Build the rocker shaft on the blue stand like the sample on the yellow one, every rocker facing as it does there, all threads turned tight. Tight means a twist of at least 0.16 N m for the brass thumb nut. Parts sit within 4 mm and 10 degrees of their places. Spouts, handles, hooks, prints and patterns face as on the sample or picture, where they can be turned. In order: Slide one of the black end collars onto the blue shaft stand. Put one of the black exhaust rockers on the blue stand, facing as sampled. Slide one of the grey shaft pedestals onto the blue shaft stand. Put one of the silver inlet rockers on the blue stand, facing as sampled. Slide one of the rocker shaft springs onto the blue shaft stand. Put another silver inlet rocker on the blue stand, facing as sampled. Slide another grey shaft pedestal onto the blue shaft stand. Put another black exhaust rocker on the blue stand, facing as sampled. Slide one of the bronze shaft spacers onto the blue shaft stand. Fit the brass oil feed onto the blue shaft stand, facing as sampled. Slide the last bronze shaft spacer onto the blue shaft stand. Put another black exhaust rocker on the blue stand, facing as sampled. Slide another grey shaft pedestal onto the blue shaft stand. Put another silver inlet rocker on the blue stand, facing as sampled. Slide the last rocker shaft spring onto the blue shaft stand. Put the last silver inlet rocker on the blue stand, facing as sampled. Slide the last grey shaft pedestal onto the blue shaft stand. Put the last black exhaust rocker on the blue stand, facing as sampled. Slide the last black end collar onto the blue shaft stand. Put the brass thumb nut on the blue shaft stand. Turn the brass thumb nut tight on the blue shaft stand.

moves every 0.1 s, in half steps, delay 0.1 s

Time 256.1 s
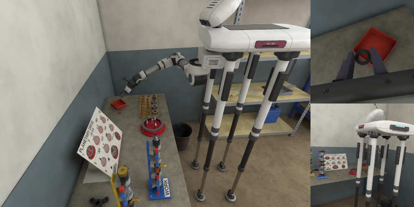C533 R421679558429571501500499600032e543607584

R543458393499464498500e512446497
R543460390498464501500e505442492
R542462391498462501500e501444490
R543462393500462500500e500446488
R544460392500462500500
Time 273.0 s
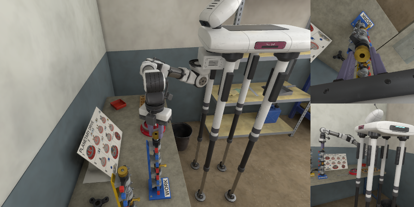C533 R500617369499600500590501457030e496578457

hold
hold
R500502500500544500500e505486501
R500502500500586500500
R500502500500606500500
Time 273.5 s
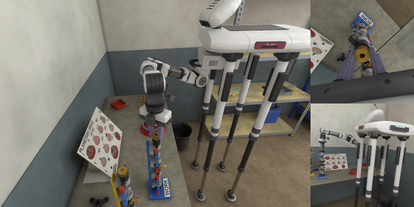C533 R500617369499600500580501440030e496577458

R500502500500602500500
R500502500500580500500
R500502500500554500500e500502500
R500502500500538500500e495514499
R500502500499534498500
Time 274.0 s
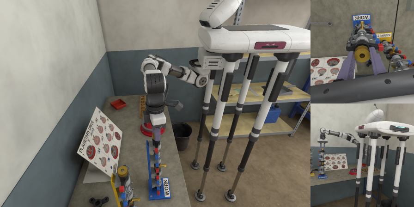C533 R500617369498600500518500402030e497575458

R500502500499536498500
R500502500500540500500
R500502500500564500500
R500502500499586498500e496506500
R500502500499576498500
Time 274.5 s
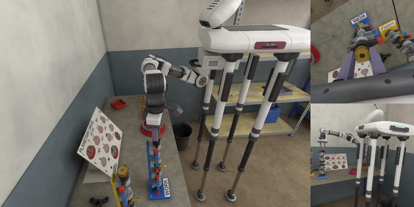C533 R500617369499600500476500403030e498574458

R500502500500552500500
R500502500500538500500
R500502500500536500500
R500502500500536500500
R500502500500540500500
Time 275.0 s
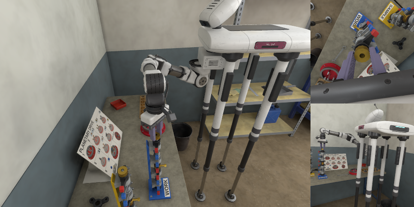C533 R500617369499600500436499423030e498574458

R500502500500564500500e497508499
R500502500500590500500e495512503
R500502500499604498500
R500502500499608498500e498502504
R500502500500608500500e497506499
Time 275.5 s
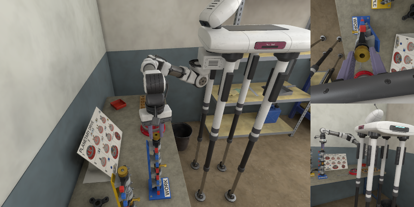C533 R500617369499600500401499484030e497574458

R500502500500608500500
R500502500500608500500e498502501
R500502500500604500500e497508499
R500502500500578500500
R500502500500552500500
